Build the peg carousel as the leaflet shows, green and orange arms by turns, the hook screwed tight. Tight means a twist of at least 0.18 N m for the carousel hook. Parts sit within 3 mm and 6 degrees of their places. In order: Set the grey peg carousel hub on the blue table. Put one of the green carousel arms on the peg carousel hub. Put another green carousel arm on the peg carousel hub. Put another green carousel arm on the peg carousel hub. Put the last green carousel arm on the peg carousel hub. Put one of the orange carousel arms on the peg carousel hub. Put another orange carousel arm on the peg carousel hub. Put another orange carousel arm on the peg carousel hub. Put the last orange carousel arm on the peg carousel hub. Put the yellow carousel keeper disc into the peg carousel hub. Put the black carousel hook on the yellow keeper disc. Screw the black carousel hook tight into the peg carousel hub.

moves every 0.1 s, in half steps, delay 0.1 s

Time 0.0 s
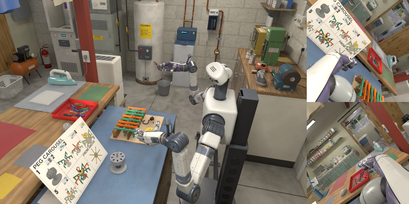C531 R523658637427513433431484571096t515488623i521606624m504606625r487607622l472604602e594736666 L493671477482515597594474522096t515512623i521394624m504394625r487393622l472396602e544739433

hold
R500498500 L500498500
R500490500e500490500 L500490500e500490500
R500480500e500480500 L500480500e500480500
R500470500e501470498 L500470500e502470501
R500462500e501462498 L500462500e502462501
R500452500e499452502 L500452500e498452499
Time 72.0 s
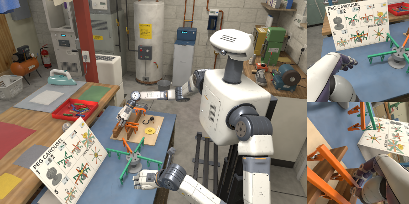C531 R446731566455588512475500403005t515537625i524557626m506557625r490540561l479540555e551679581 L496697416509587549599500483096t515512623i521394624m504394625r487393622l472396602e585686352

R517406470500492497500i498493497m500493497r500501497l500501498
R533416440500482497500
R549440411498474496500
R560460393498468496500t502514495r500501499l500501499
R565478386498466496500
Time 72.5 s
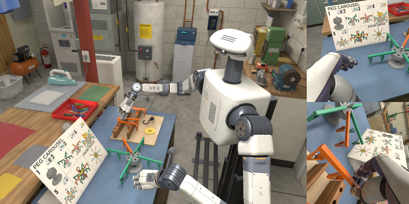C531 R450713559455589509483501401005t515537625i523557625m506557625r490541557l478540552e553673587 L496697416509587549599500483096t515512623i521394624m504394625r487393622l472396602e585686352

R567490380500466497500
R568496379498466499500r499501499l500501499
R568498379498464499500
R567496380496464499500
R567496380497464500500
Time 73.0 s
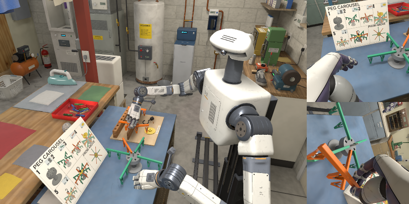C531 R467709528456590495513501401005t515537625i523557625m506557625r490542556l478542551e555674586 L496697416509587549599500483096t515512623i521394624m504394625r487393622l472396602e585686352

R567500380496466502500
R566508382498466503500
R557526400498472503500e490540460
R541552428499478502500
R523564460497488500500
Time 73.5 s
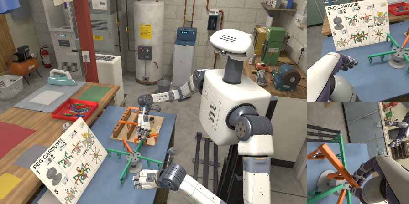C531 R481709501458589482538500407005t515537625i523557625m506557625r489543556l478542551e551680580 L496697416509587549599500483096t515512623i521394624m504394625r487393622l472396602e585686352

R509560484
R504540498
R500520503500500500500
hold
R500500500
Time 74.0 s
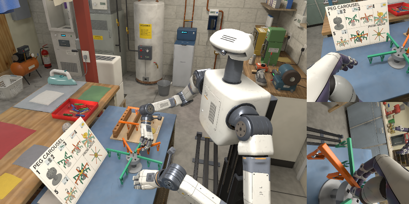C531 R486722494459588478545499411005t515537625i523557625m506557625r489543556l478542551e554685576 L496697416509587549599500483096t515512623i521394624m504394625r487393622l472396602e585686352

hold
hold
R498502499
R498504499503500500500
R498508499
R500510500
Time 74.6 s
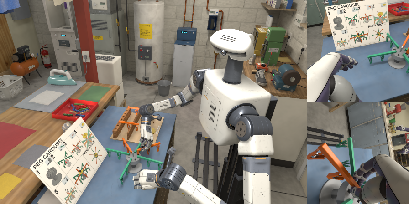C531 R486722494459589479545499411005t515537625i523557625m506557625r489543556l478542551e553685575 L496697416509587549599500483096t515512623i521394624m504394625r487393622l472396602e585686352

R500512500
R500512500
R500512500
R500512500
R500512500
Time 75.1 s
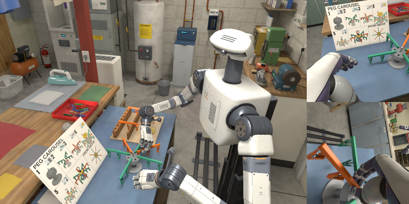C531 R485725494459589479545500411005t515537625i523557625m506557625r489543556l478542551e554686575 L496697416509587549599500483096t515512623i521394624m504394625r487393622l472396602e585686352

R500512500
R500512500
R500512500
R500512500
R500512500t501513495
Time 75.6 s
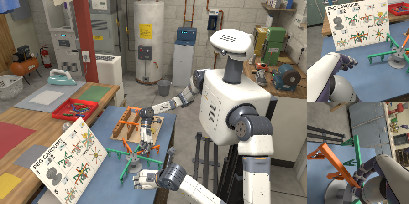C531 R485728494459589479545500411005t515537625i523557625m506557625r489543556l478542551e554686574 L496697416509587549599500483096t515512623i521394624m504394625r487393622l472396602e585686352

R500508500
hold
hold
Rt500510497i499495498m500496498
R500498500t500504499i500498499m500498499
Rt500499500i500501500m500501500
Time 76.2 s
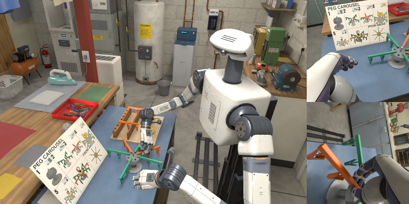C531 R485729494459589479545500411006t515536624i523557625m506557625r489543556l478542551e555687574 L496697416509587549599500483096t515512623i521394624m504394625r487393622l472396602e585686352

R500494500t500497500i500503500m500503500
R499476502t500495500i500505500m500505500
R497458508500502500500
R481454538500514497500m500503500r500498502l500499501e503480522
R464462575501528496500r500498506l501498505e514472531
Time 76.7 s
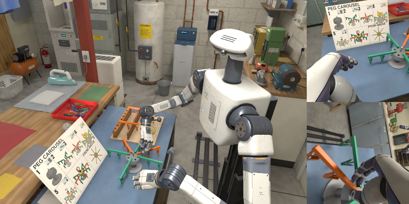C531 R485724495459589480544500410016t515531625i524562625m506562625r489542556l478542551e554685575 L496697416509587549599500483096t515512623i521394624m504394625r487393622l472396602e585686352

R451482606501538496500r500500505l501497505e525468536
R446498619502540497500r500500503l500499504e529470534
R444510623501540498500r500500502l500500503
R441510623502536501500r500500502
R442510624502534501500
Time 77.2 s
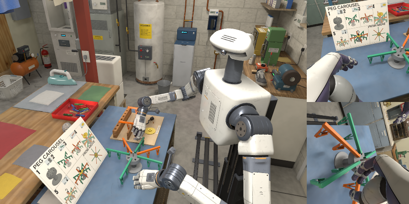C531 R475721518457590492518500402017t515531625i524563625m506563625r490541562l478540557e559679583 L496697416508587549599500483096t515512623i521394624m504394625r487393622l472396602e585686352

R441510626503532502500r500500502l501500501
R441510626503530502500r500500502
R442510624500528503500l501500501
R442510624500526503500r500500501l500499501
R442510624502524504500r500499501
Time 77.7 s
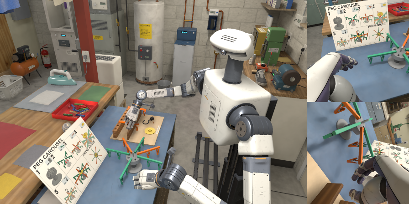C531 R459724551456590504490500400017t515531625i524563625m506563625r490541565l479540559e560675586 L496697416508587549599500483096t515512623i521394624m504394625r487393622l472396602e585686352

R447508615502520504500
R455508601502516504500
R469514569502510501500
R481520538502506501500
R492518514
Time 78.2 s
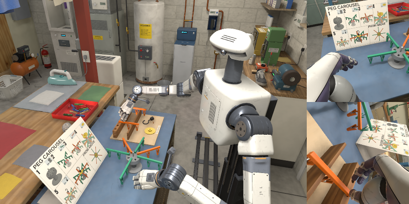C531 R449726574455589511477500403017t515531625i524563625m506563625r490540566l478539560e553674585 L496697416509587549599500483096t515512623i521394624m504394625r487393622l472396602e585686352

hold
hold
hold
R502512501
R502524501
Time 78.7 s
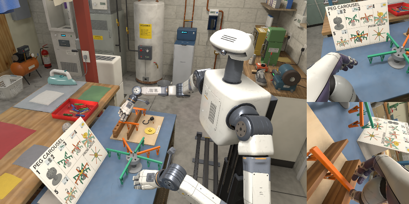C531 R448728576455588511476500403017t515531625i524563625m506563625r490540566l478539560e552675584 L496697416509587549599500483096t515512623i521394624m504394625r487393622l472396602e585686352

R501530498
R501526498500502500500
R500516500
hold
hold
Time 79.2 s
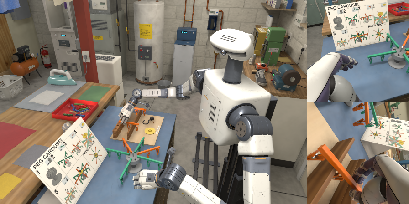C531 R448734576455588512476500403017t515531625i524563625m506563625r490540566l478539560e552677582 L496697416509587549599500483096t515512623i521394624m504394625r487393622l472396602e585686352

hold
Rt500506500i500496500m500495500
hold
Ri500495500m500495500
Rt500505500i500495500m500495500
Rt500501500i500495500m500499500
Rt500504499i499499500m500498499
